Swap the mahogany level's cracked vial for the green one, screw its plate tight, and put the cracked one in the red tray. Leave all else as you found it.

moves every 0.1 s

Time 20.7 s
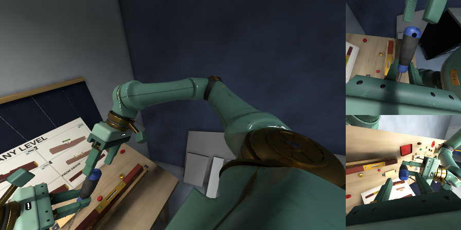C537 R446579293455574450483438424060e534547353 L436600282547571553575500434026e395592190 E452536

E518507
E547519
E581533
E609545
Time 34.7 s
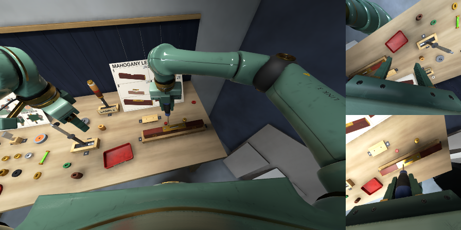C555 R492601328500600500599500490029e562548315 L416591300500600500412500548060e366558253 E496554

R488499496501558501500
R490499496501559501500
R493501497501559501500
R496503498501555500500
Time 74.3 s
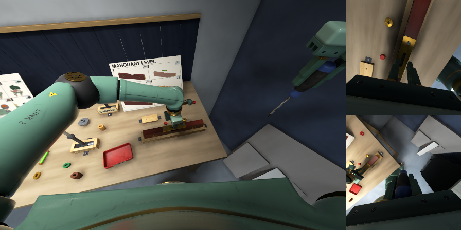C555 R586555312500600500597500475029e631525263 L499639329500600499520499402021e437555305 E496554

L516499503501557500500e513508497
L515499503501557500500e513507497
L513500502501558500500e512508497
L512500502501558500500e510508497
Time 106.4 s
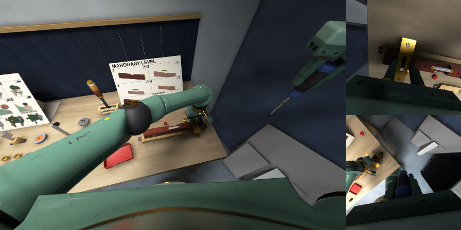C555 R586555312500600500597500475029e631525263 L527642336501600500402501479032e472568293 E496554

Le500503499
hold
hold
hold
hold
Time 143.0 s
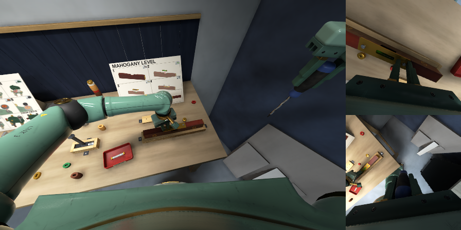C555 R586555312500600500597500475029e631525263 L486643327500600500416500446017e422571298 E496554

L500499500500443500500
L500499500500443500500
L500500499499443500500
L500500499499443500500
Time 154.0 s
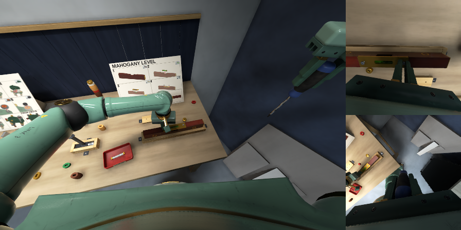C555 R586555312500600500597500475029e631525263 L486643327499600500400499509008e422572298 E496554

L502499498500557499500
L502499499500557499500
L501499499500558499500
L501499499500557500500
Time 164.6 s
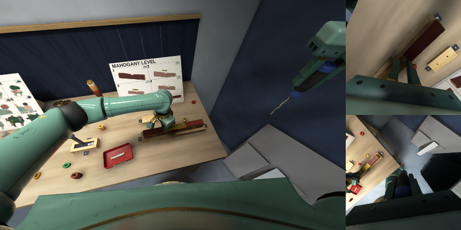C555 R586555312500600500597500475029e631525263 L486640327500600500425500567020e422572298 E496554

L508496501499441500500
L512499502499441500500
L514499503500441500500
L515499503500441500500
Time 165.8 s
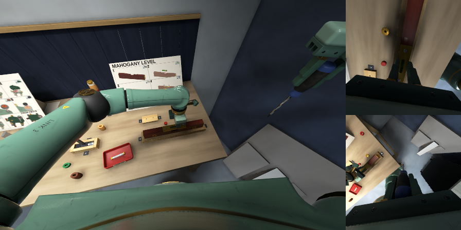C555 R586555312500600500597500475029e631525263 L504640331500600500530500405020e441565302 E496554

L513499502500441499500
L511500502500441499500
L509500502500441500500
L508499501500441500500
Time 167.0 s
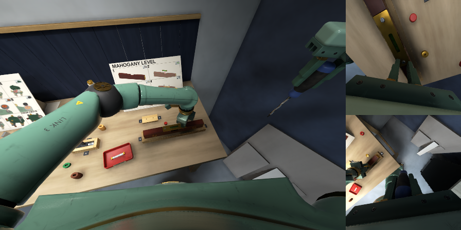C555 R586555312500600500597500475029e631525263 L512642333500600500534500594020e451560303 E496554

L500503499500490500500
hold
hold
hold
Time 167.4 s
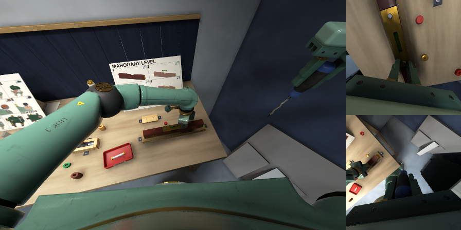C555 R586555312500600500597500475029e631525263 L512643332500600500526500597020e452560303 E496554

L499500500500500500497
L499500501500500500480
hold
hold
hold
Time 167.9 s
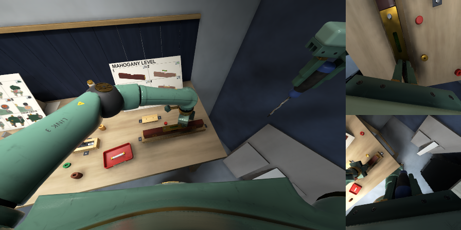C555 R586555312500600500597500475029e631525263 L511643333500600500526500597008e452561303 E496554

L500499500500504500500
L500499500500524500500
L500499500501545500500
L500499500501555500500
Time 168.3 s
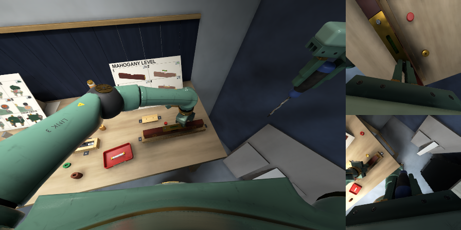C555 R586555312500600500597500475029e631525263 L511643333500600500556500583008e452562302 E496554

L500499500501557500500e499503500
L501499500500557500500
L501499501500558500500
L501499501501557499500
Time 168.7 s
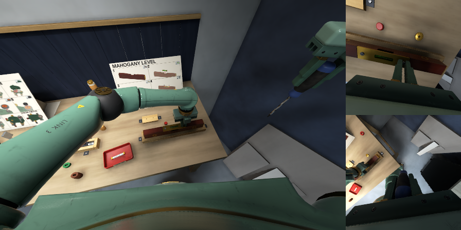C555 R586555312500600500597500475029e631525263 L511643333499600499599501513008e451564302 E496554

L502499501501557499500
L502499501501558500500
L503499501501557500500
L503499501501557499500e501502500
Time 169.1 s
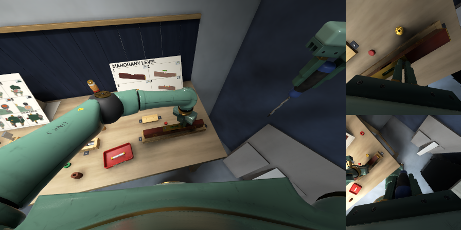C555 R586555312500600500597500475029e631525263 L511643333499600500582500443008e450567301 E496554

L504499500500557499500
L504499500501558499500
L504499500501558499500
L504499499500557499500
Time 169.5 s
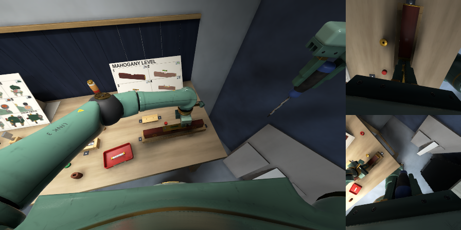C555 R586555312500600500597500475029e631525263 L511643333499600500502500400008e450568301 E496554

L505499499500558499500
L505499499500558499500
L504499498500557499500e500502499
L504499498500558499500e500501500
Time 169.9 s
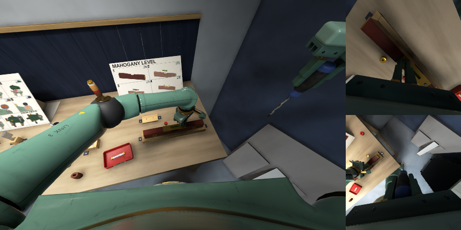C555 R586555312500600500597500475029e631525263 L511643333499600500434499425008e450570300 E496554

L504500498500558499500e500502499
L503500498500558499500
L503500498500557499500
L502500498500557499500
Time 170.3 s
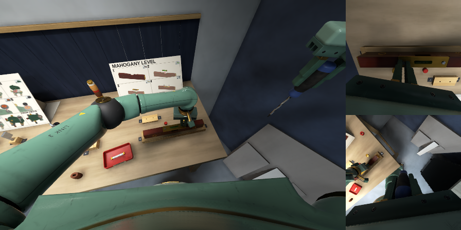C555 R586555312500600500597500475029e631525263 L511643333499600500401499510008e450571299 E496554

L502500498500557499500
L501500499500558499500
L501500499500557499500
L500500499500558500500e499500499
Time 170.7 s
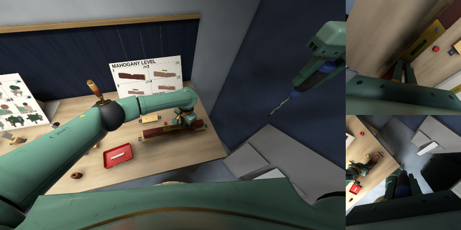C555 R586555312500600500597500475029e631525263 L512643333500600500441500581008e450572299 E496554

L500500499501554500500
L500500499500534500500
L500500499500513500500
hold
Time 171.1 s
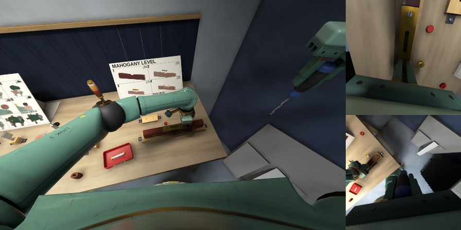C555 R586555312500600500597500475029e631525263 L512643333500600500489500599008e450573298 E496554

hold
L500499499500476500510
L500499499500453500509
L499499500499443500500
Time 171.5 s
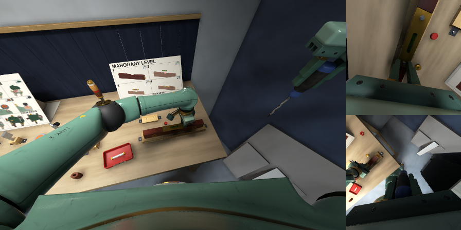C555 R586555312500600500597500475029e631525263 L512643333500600500457500590017e450572298 E496554

L499500500499443500500e500496502
L500500500500442500500
L500499500500442500500
L500499499500443500500
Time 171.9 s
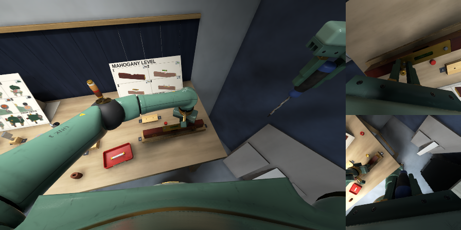C555 R586555312500600500597500475029e631525263 L512643333500600500404500528017e450571299 E496554

L500499499500442500500
L500499500500442500500
L500500500499442500500e500494501
L500500500499443500500
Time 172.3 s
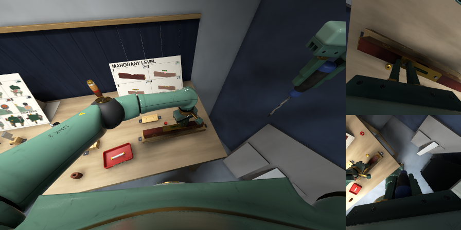C555 R586555312500600500597500475029e631525263 L512643333500600500415500447017e450570300 E496554

L500499500500443500500
L499499499500443500500
L499500499500442500500
L500500500499443500500
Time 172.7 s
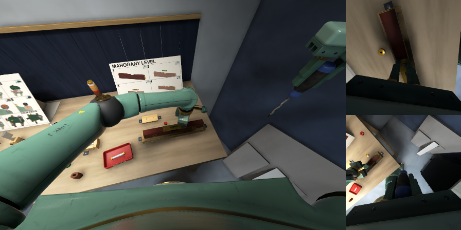C555 R586555312500600500597500475029e631525263 L511643333500600500483500401017e450569300 E496554

L500499500499442499500e501494503
L500499499500443500500
L499499500500443500500
L500500499499443500500
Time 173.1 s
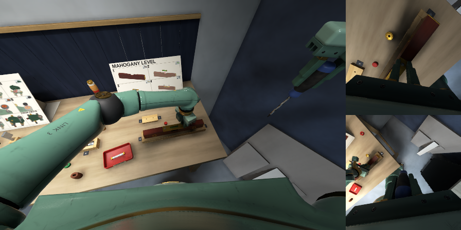C555 R586555312500600500597500475029e631525263 L512643333500600500562500422017e450567301 E496554

L500499500499442500500
L500499500500443500500
L499499500500443500500e500492503
L499500499500443499500
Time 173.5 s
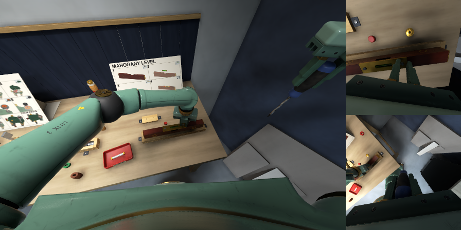C555 R586555312500600500597500475029e631525263 L512643333500600500599500485017e451564302 E496554

L500499499500442499500
L500499499499443500500
L500500499499443500500
L500500500500443500500
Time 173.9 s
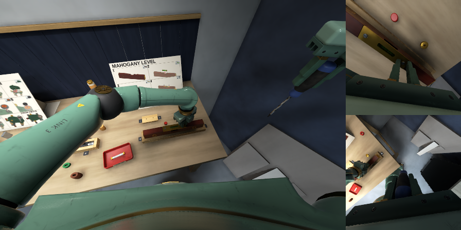C555 R586555312500600500597500475029e631525263 L511643333500600500570500572017e451562302 E496554

L500499500500447500483e502492501
L500499499500466499500
L500499500500487499500
L500499500500498500500
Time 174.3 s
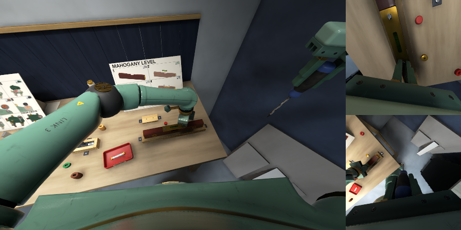C555 R586555312500600500597500475029e631525263 L511643333500600500525500597008e452560303 E496554

L500499500500504500500
L500499500500524500500
L500499500500545500500
L500499500501556500500
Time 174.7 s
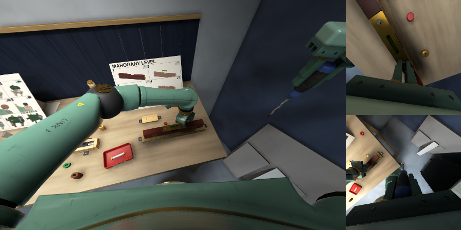C555 R586555312500600500597500475029e631525263 L511643333500600500556500583008e452562302 E496554

L500499500501557500500
L501499500501558500500
L501499501501558500500e500503499
L501499501501558500500
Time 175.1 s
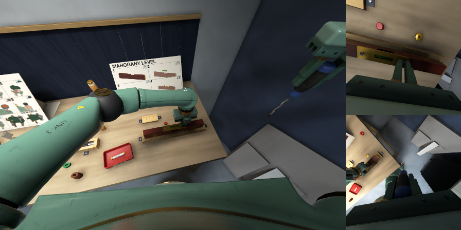C555 R586555312500600500597500475029e631525263 L511643333500600500599500515008e451564302 E496554

L502499501501559500500
L502499501501558500500
L503499501500557499500
L503499501500557499500
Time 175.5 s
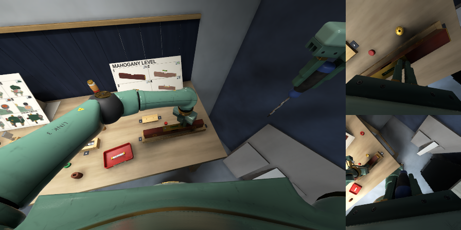C555 R586555312500600500597500475029e631525263 L511643333499600500576500435008e451567301 E496554

L504499500501558499500e500502499
L504499500501558499500e500501500
L504499500501558499500
L504499499500558499500
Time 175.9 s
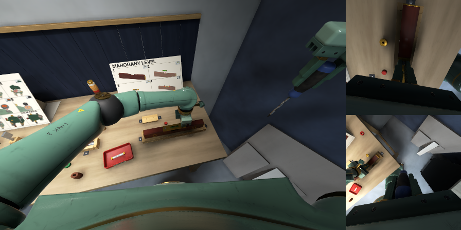C555 R586555312500600500597500475029e631525263 L511643333499600500502500400008e450568301 E496554

L504499499500558499500
L504499499500558499500
L504499498500558499500
L504499498500558499500
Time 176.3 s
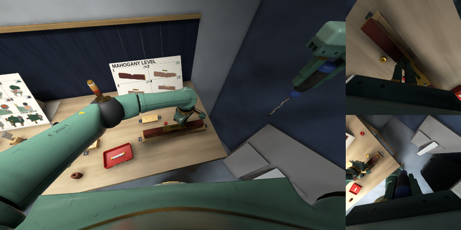C555 R586555312500600500597500475029e631525263 L511643333499600500435499424008e450570300 E496554

L504499498500558499500e500501499
L503499498500558499500e500501500
L503499498500559499500
L502500499500558499500
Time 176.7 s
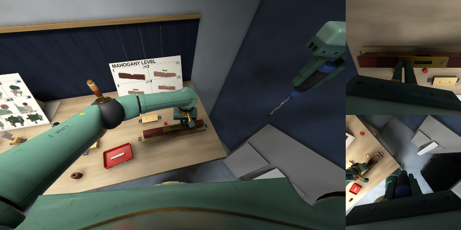C555 R586555312500600500597500475029e631525263 L511643333499600500400499499008e450571299 E496554

L502500499500558499500
L501500499500557499500
L501500499500558499500
L500500499500557499500e499500500
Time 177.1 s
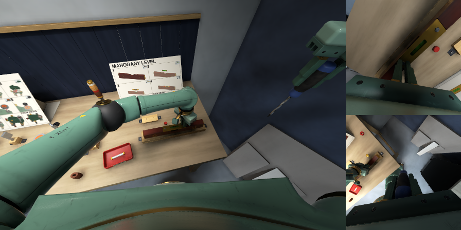C555 R586555312500600500597500475029e631525263 L511643333500600500442500581008e450572298 E496554

L500499499501554500500
L500499499501534500500
L500499500500513500500
hold
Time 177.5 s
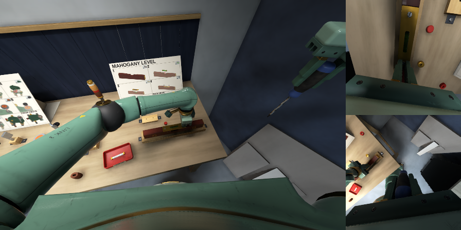C555 R586555312500600500597500475029e631525263 L512643333500600500489500599008e450572298 E496554

hold
L500499499500476500510
L500499499500453500509
L500499499500443500500
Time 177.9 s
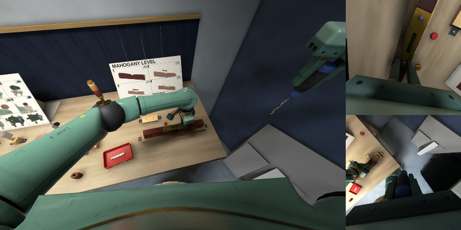C555 R586555312500600500597500475029e631525263 L512643333500600500467500595019e450572298 E496554

L499500500500442500500
L499500500500442500500e500496502
L500499500499443500500
L500499499499443500500
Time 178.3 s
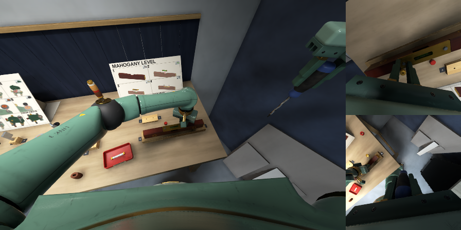C555 R586555312500600500597500475029e631525263 L512643333500600500404500528017e450571299 E496554

L500500499500443500500
L500500500500442500500
L500499500500442500500e500495502
L500499499499443500500
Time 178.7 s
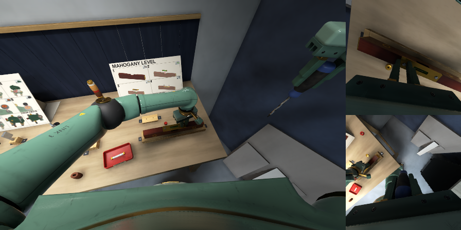C555 R586555312500600500597500475029e631525263 L512643333500600500410500456017e450570300 E496554

L499499499499442500500
L499499500500443500500
L500500500500443500500
L500500499499443500500e501494502
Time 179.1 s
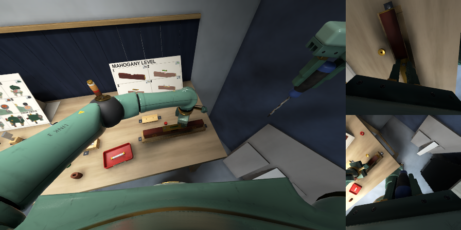C555 R586555312500600500597500475029e631525263 L512643333500600500483500401017e450569300 E496554

L500499499499442500500
L500499500500442500500
L500500499500443500500
L499500499500443500500
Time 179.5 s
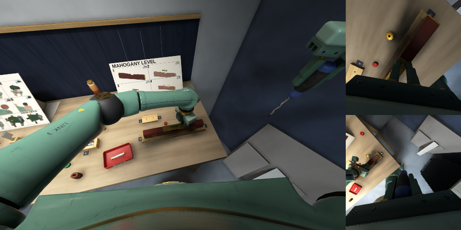C555 R586555312500600500597500475029e631525263 L512643333500600500563500422017e450567301 E496554

L499499500499443499500
L500499500499443499500e501493502
L500499500500442500500
L500499499500443500500
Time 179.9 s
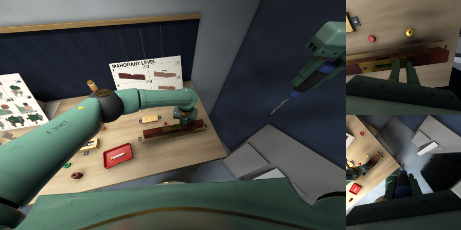C555 R586555312500600500597500475029e631525263 L512643333500600500600500496017e451565302 E496554

L500500499500443500500
L499499500499442500500
L500499500499443499500
L500500500500443499500e501492503
